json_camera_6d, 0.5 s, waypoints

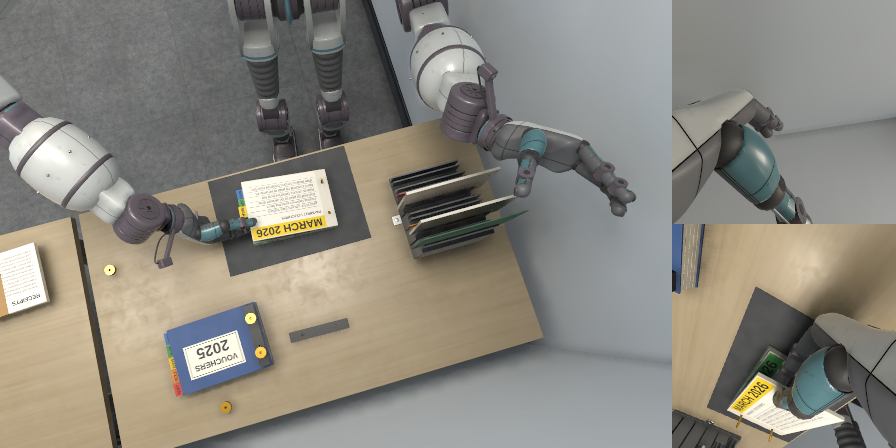R -207 1 1148, 96 -15 23, -19 21 96, 4, tips 20 44 153, 28 68 155, 6 69 155. L 335 -45 687, -6 71 -71, -100 -10 -1, 119, tips 21 14 152, 30 -130 154, 6 -130 154. Base. Camera 1189, 1 -19 -98
{"right": {"position": [-0.207, 0.001, 1.148], "rotation": [0.193, 0.966, -0.172, -0.194, 0.209, 0.959], "gripper": 0.004, "thumb": [0.020, 0.044, 0.153], "index": [0.028, 0.068, 0.155], "middle": [0.006, 0.069, 0.155]}, "left": {"position": [0.335, -0.045, 0.687], "rotation": [0.077, -0.702, -0.708, -0.995, -0.099, -0.010], "gripper": 0.119, "thumb": [0.021, 0.014, 0.152], "index": [0.030, -0.130, 0.154], "middle": [0.006, -0.130, 0.154]}, "base": [0.000, 0.000, 0.000]}

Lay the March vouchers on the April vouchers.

{"right": {"position": [-0.201, 0.001, 1.155], "rotation": [0.190, 0.964, -0.187, -0.532, 0.261, 0.806], "gripper": 0.016, "thumb": [0.021, 0.041, 0.153], "index": [0.029, 0.078, 0.154], "middle": [0.005, 0.076, 0.155]}, "left": {"position": [0.335, -0.045, 0.688], "rotation": [0.077, -0.701, -0.709, -0.995, -0.099, -0.009], "gripper": 0.119, "thumb": [0.021, 0.013, 0.152], "index": [0.030, -0.130, 0.154], "middle": [0.006, -0.130, 0.154]}, "base": [0.000, 0.000, 0.000]}
